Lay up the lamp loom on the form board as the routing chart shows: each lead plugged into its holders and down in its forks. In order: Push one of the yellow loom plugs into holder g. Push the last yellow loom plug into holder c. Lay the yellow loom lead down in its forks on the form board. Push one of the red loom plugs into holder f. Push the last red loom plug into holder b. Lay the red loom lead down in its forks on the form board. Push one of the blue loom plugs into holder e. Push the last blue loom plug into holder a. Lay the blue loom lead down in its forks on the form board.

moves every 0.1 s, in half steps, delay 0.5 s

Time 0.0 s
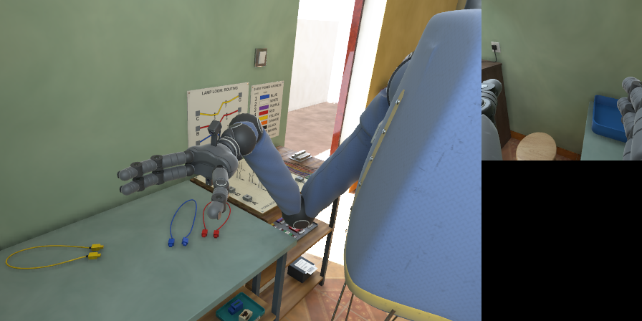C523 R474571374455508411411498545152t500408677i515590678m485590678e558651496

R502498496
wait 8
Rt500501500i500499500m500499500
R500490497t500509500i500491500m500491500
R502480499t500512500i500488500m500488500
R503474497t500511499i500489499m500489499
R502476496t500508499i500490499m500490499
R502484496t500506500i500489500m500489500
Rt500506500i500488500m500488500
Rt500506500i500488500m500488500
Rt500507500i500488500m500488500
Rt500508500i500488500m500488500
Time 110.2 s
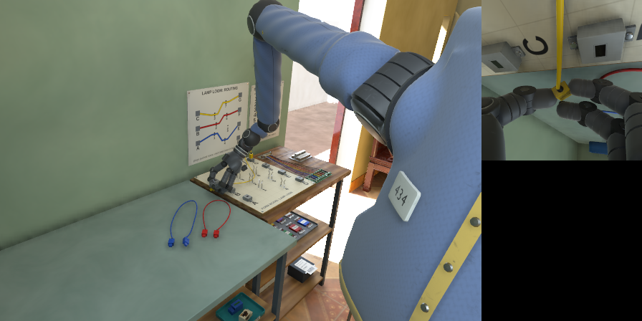C523 R479661554443580481547512413005t500483658i515517660m485505659e516495513

R500494523562472485500t500506497i500492496m500498498
R501502522559472481500
R499508522559472478500t500507497m500498499
R499512522558472475500i500491496m500497499
R500512523556474470500e419544444
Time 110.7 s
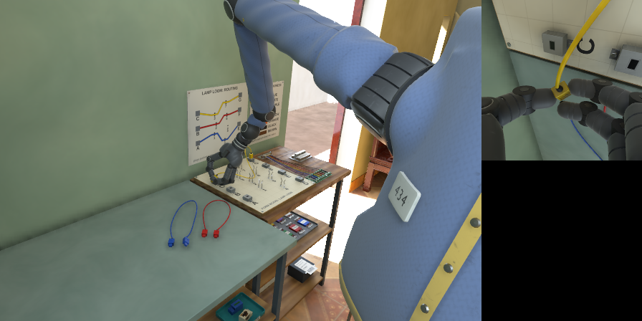C523 R479655561447584509567548444006t500483659i515516660m485506659e499486501

R501512522553476468500e419548440
R500508516544482472500e431548447
R500506512530488480500e452542463
R500502507516494488500e474528481
Rt500506497m500501500
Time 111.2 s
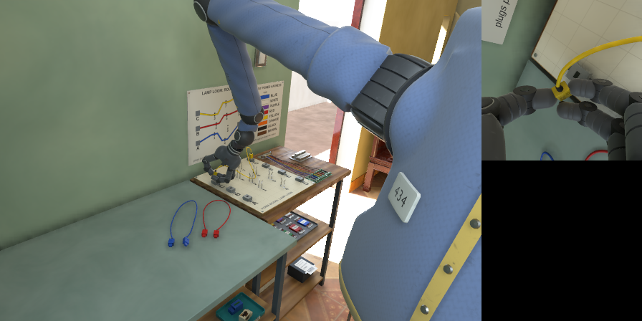C523 R478657568455581538585552489004t500483659i515516660m485505658e482490490

Rt500505497i500492496
Rt500505498m500501501
R502496497500500500500
R506496497497490501500
R509496496495480501500m500499499
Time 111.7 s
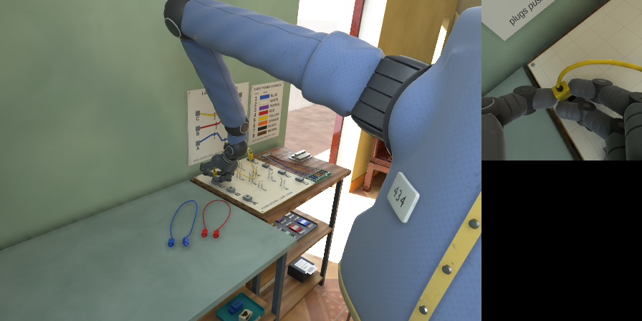C523 R478659573464574557593531518004t500483659i515516660m485504658e467499478

R511496497492482502500t500504498i500493497m500500499
R509496496492492502500t500505497i500492496
hold
hold
hold
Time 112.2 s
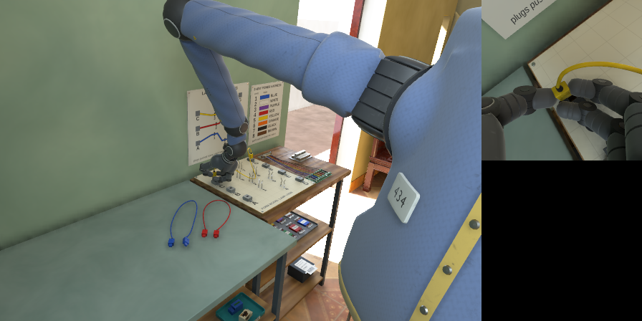C523 R479659573462575555593531522005t500483659i515516660m485505659e468500479

R503496499
R503498502
R504500500
R503502499
R502502497
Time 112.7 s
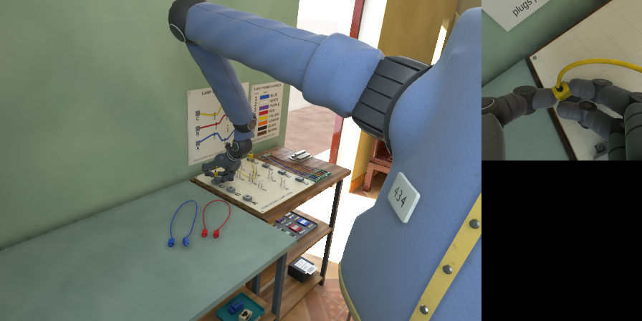C523 R480659572459576549591533525005t500483659i515516660m485505658e470501481

R502504497
R504504498
R504504498
Rt500506497i500491496
Rm500498499
